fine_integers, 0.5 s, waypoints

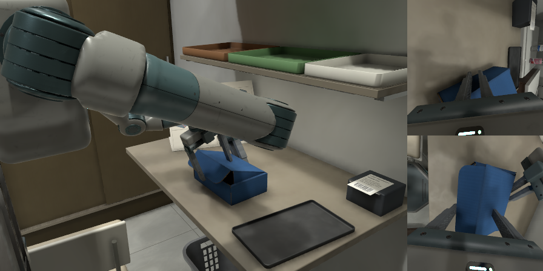R 527 103 95, 33 1 -94, 94 5 33, 105. L 676 143 33, 3 -64 -77, 4 -77 64, 19. Base. Camera 41 -753 581, 43 83 -35, 88 -48 -5
52739,10261,9461,19875,20924,3502,10500,67609,14308,3311,24451,618,189,1948,0,0,0

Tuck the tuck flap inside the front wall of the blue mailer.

56920,10430,9631,20849,21692,1996,10382,67137,14043,3249,24451,622,157,1954,-3,-4,0
